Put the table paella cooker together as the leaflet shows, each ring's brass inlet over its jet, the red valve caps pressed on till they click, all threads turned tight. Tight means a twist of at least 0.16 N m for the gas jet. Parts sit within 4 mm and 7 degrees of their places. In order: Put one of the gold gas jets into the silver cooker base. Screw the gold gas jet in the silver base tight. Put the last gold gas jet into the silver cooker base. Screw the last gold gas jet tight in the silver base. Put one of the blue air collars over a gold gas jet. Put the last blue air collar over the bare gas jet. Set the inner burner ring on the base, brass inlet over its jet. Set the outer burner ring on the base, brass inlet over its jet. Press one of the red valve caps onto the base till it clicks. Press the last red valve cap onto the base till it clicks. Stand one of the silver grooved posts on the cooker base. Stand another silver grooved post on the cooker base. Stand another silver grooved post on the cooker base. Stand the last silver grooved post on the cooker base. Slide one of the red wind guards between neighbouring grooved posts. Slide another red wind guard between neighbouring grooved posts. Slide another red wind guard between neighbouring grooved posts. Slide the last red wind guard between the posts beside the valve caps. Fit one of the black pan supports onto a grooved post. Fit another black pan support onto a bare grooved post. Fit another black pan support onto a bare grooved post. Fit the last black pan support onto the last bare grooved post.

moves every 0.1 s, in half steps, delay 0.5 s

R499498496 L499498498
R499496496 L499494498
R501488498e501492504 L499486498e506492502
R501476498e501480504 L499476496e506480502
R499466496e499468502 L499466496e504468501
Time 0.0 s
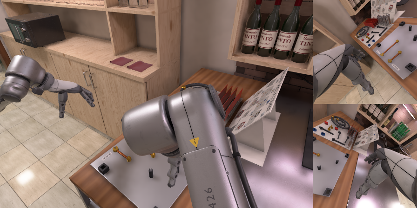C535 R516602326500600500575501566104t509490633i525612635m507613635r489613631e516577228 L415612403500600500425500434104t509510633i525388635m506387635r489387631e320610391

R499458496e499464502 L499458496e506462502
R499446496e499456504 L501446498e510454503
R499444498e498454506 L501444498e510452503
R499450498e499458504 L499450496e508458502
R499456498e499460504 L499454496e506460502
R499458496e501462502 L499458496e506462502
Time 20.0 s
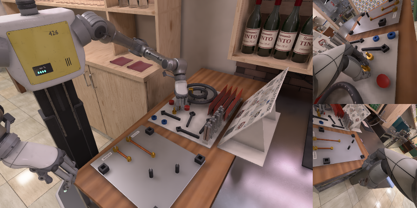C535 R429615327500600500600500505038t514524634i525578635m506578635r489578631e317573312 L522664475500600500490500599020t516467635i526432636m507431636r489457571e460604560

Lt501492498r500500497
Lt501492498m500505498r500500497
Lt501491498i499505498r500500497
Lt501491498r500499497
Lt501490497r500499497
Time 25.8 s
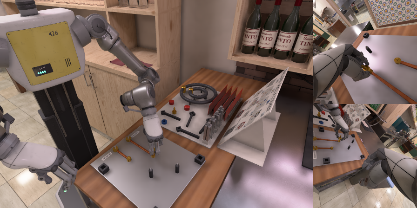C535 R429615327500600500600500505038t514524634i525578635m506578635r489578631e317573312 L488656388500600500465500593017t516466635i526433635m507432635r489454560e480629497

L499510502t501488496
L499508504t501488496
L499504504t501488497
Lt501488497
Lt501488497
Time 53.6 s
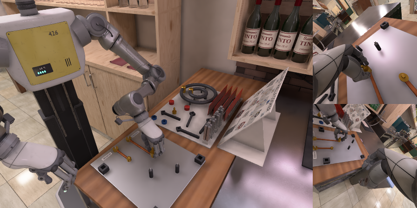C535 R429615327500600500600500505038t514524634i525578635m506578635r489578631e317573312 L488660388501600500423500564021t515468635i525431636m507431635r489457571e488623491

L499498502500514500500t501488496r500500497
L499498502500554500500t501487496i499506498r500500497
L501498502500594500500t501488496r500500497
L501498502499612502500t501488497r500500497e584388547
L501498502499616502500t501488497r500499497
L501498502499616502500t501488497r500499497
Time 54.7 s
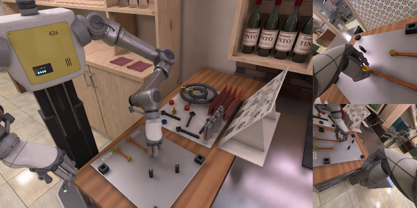C535 R429615327500600500600500505038t514524634i525578635m506578635r489578631e317573312 L488660388502600501496499600016t516466634i525433635m506434635r489456563e503603499

L500496500501602502500t500490497i499508498
L500498500501610502500t500490497
L500498500504616501500t500490497
L498498499504616499500t500490497e471508382
L498498499502616499500t500490497
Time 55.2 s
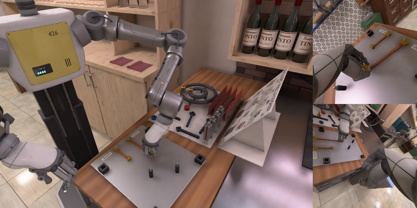C535 R429615327500600500600500505038t514524634i525578635m506578635r489578631e317574312 L489660388502600500575498566016t516464634i526432635m506433635r489454561e516575485

L500498500502616499500t500489497i498507498e464498392
L499498502502618499500t500489497
L499498502503618497500t500489497e465492417
L499498502503616497500t500489497
L499498502501616496500t500489497e477486448
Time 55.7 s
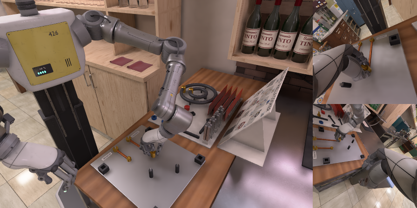C535 R429615327500600500600500505038t514524634i525578635m506578635r489578631e317573312 L489660388500600499597499475016t516465634i526433635m507433635r489453560e513577461

L499498502501596498500t500489497e485476458
L499498502502552499500t500489497
L499498502501516498500t500489497
Lt500489497
L501498502t499489497
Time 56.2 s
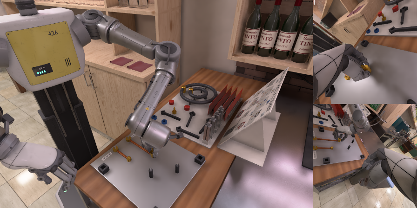C535 R429615327500600500600500505038t514524634i525578635m506578635r489578631e316573313 L489660388500600500529500404016t516465634i526433635m507433635r489453560e506576441

L501498502500500500500t500494498i499504499m500503499
Lt500499500i500501500m500501500
Lt500501500i500499500m500499500
hold
Lt500501500i500499500m500499500
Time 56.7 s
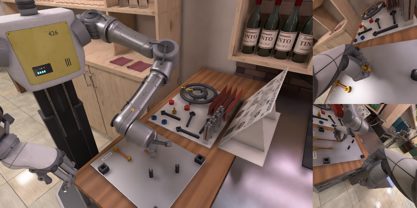C535 R429615327500600500600500505038t514524634i525578635m506578635r489578631e316573312 L489660388500600500496500400016t516465634i526433635m507433635r489453560e504572437

Li500499500m500499500
Lt499504500i500495500m500496500
Lm500495500r500502505
Li500497500m500496500
Li499500500m500499500r500501506
L499498502500480500500i500501500r500501506
L499498502500438500500r500501505
L501500504500402500500e509514526
L503500505500386500500r500501502
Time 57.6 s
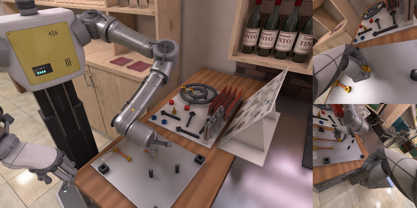C535 R429615327500600500600500505038t514524634i525578635m506578635r489578631e316573312 L489660388500600500496500400026t515470635i526427636m507428636r489454561e504572437

L501498504498384499500
L501498504498384501500e528506568
L500498506498384501500
L500498506498384501500
L498498506498384501500e529498602
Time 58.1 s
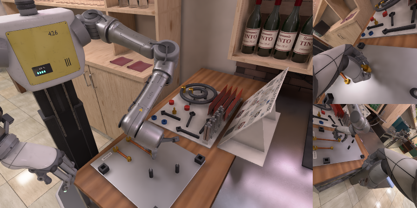C535 R429615327500600500600500505038t514524634i525578635m506578635r489578631e316573312 L489660387501600500533500406028t515471635i526427636m507427636r489456570e505574439

L501498504498384501500
L501498504496388501500
L499498504496394501500e515482587
L499498504496400501500
L495498503496406501500e499514577
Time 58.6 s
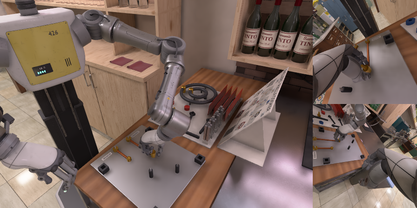C535 R429615327500600500600500505038t514524634i525578635m506578635r489578631e316573313 L489660388502600501598498478028t515471635i526427636m507427636r489457571e512575458

L491498504496412501500e477580587
L489500503496408501500e458622588
L495500505496396499500e439642574
L496498501494388498500
L498498499495384496500
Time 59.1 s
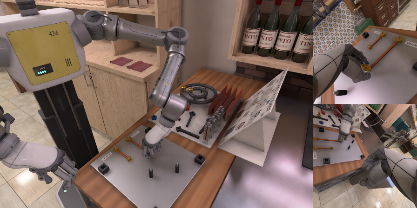C535 R429615327500600500600500505038t514524634i525578635m506578635r489578631e316573312 L490660388502600502574497567028t515471635i526427636m507427636r489457571e517571480

L496498499497382497500
L496498499499382498500e417616449
L496498499499402496500
L496498501501446496500
L498498501501482496500
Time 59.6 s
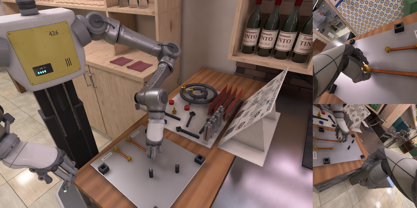C535 R429615327500600500600500505038t514524634i525578635m506578635r489578631e316573312 L489660389499600502497498600028t515471635i526427636m507427636r489457571e506597499

hold
hold
L499500504t501496500i500504500m500504500
Lt501494500i500506500m500506500
Lt501494500i500506500m500506500
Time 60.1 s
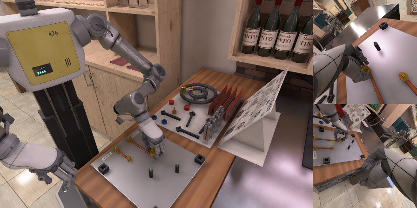C535 R429615327500600500600500505038t514524634i525578635m506578635r489578631e317573312 L488660388499600500423500564028t515471635i526427636m507427636r489457571e489622491

Lt500499500i500506500m500506500
Li500501499m500506499
Lt501495499i499503499m500502499
Lt501489497i499504498m500502498r500499498
Lt501488497i499505499m500503498r500500497
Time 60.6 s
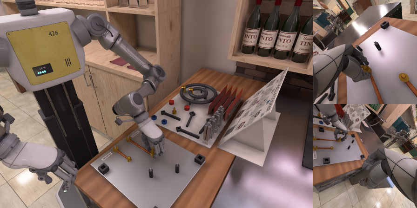C535 R429615327500600500600500505038t514524634i525578635m506578635r489578631e317573312 L489660388501600500422500563022t515468635i526431636m507430636r489457571e489622491

L498498501500520500500t501489497r500500497
L500498500500564500500t501490498i499506499r500500497
L499498502500600500500t501491497m500504498r500500497e573408550
L501498504499614502500t501489497r500500497
L499498504499616502500t501488497m500505498r500500497
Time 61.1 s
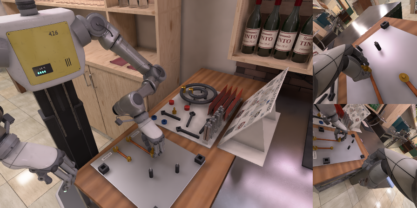C535 R429615327500600500600500505038t514524634i525578635m506578635r489578631e317573312 L489660388501600500422500563018t516467635i526433636m507434636r489457571e489622490

L499498502499616504500t501488497i499507498r500499497
L501498502501610504500t501488497m500506498r500499497
L501498502501598504500t501488497r500499497
L504498501499590502500t501488497i498506498r500499498
L504498501500592500500t501488497
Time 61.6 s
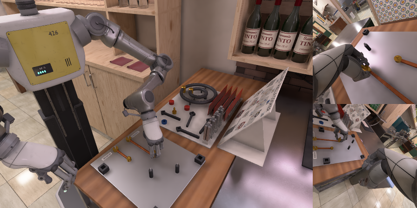C535 R429615327500600500600500505038t514524634i525578635m506578635r489578631e317573312 L488660388502600501471499596016t516466634i526433636m507434635r489457566e501607498

L502496501502596501500t501489497r500498499
L500496500503604503500t500490497i498509497
L500498500503610503500t500490497
L498498499502614501500t500490497
L498496501502616501500t500490497
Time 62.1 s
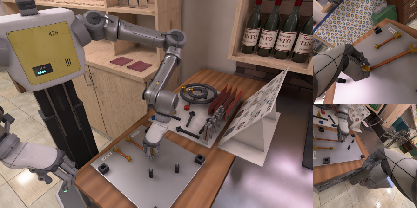C535 R429615327500600500600500505038t514524634i525578635m506578635r489578631e317573312 L489661388501600500559499581015t516465634i527433636m507434635r489455561e516575487

L498496501502618499500t500490497e466504384
L499498502504618499500t500489497
L500496500503616497500t500489497
L499496502503616497500t500489497e467492420
L499498502503616497500t500489497
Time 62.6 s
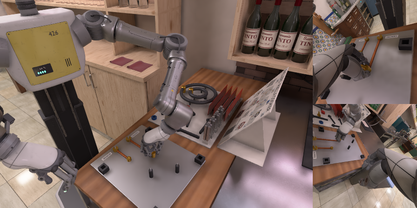C535 R429615327500600500600500505038t514524634i525578635m506578635r489578631e317573312 L489661388501600499600499503016t516464634i526433636m507433635r489453560e514576466

L499498502503616497500t500489497
L499496502501592498500t500489497i498507498
L499496502501548498500t500489497
Lt500489497
Lt500489497
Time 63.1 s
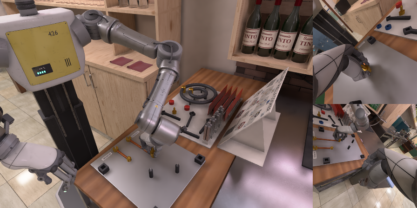C535 R429615327500600500600500505038t514524634i525578635m506578635r489578631e316573312 L489660388500600499555499417016t516465634i526433636m507433635r489453560e507575444

Lt500489497
Lt500494499i499504499m500503499
Lt500501500i500501500m500501500
Li500499500m500499500
L501498502
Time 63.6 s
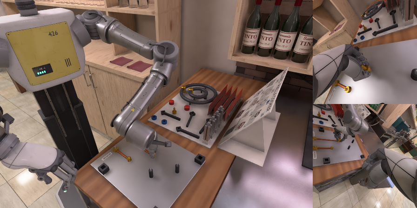C535 R429615327500600500600500505038t514524634i525578635m506578635r489578631e317573312 L489660388500600500496500400016t516465634i526433636m507434635r489453560e504574437

Lt500501500i500499500m500499500
Li500499500m500499500
Lt499505499i500495499m500495499
Lm500494499r500502505
Li500497500r500503507
Lt500501500m501500500r500503507
L499498504500476500500r500501506e499498498
L499498504500434500500i500501500
L501498502500402500500m500501500
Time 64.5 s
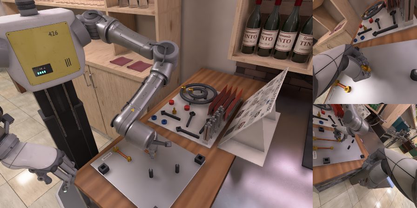C535 R429615327500600500600500505038t514524634i525578635m506578635r489578631e316573312 L489660388501600500496500400023t515468634i526430636m506430636r489453560e504574437

L501500504498390501500r500500501
L501498504498388501500e523510552
L501498504498388501500
L501498504499388502500e528504577
L501498504498388501500
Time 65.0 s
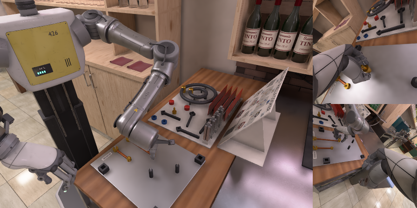C535 R429615327500600500600500505038t514524634i525578635m506578635r489578631e316573312 L489660388501600500516500401029t515472634i526427636m507427635r489457570e504574438

L501498504498388501500e528500593
L501498504498388501500
L499498504498388501500
L499498504496386501500e515482592
L498500506496392499500
